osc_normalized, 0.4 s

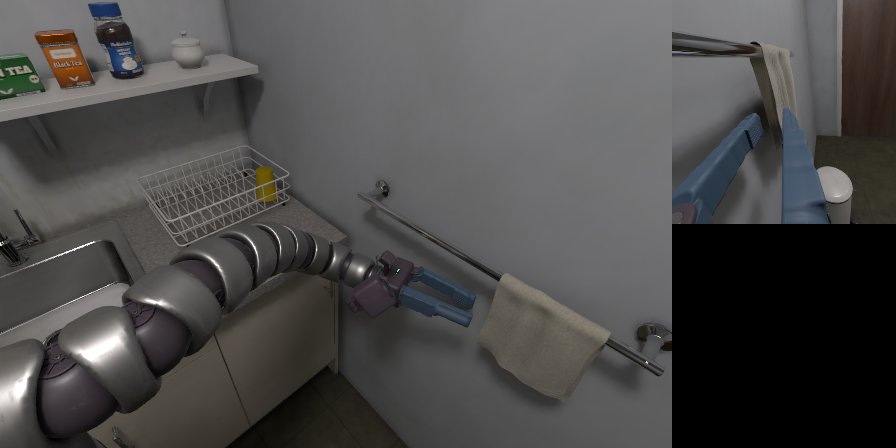R 747 -175 1037, 30 -95 1, -95 -30 0, 36. Camera 280 -316 1594, 52 60 -61, 76 -65 0

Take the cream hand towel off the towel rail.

[-0.008, -0.110, -0.007, 0.000, 0.000, 0.000, 0.38]
